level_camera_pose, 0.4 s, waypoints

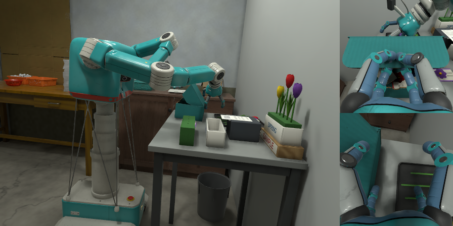R 247 171 1179, 15 73 67, 73 37 -57, 110, tips 0 -62 123, 61 0 123, 0 61 123, -59 0 124. L 72 91 1188, 97 18 -18, -1 -69 -73, 5, tips 0 7 122, 9 0 123, 0 -11 125, -11 0 124. Base. Camera 1043, 1 21 98, 100 -6 0
R562543545515573567573537443110t500500500i500500500m500500500r500500500 L518523547597518482499431427005t500500500i500500500m500500500r500500500 B500500500

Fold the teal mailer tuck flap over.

R561543545515573567575535444110i501500500m500501500r492500498 L521527547596520483501432427024t500513501i510500500m500493499r492500498
